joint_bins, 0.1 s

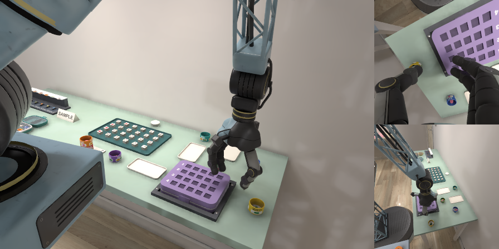R joints 56 38 21 123 -32 25 -62, 481 -329 103, 0 1 -100, 61 79 0, 66, tips 0 -45 176, 30 44 178, 0 44 178, -30 125 157. Torso joints 574. Camera -148 -350 552, 87 23 -44, 29 -96 6

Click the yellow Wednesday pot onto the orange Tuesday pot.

134 135 129 121 124 129 129 110 128 128 128 128 128 128 128 128 128 128 128 128 129
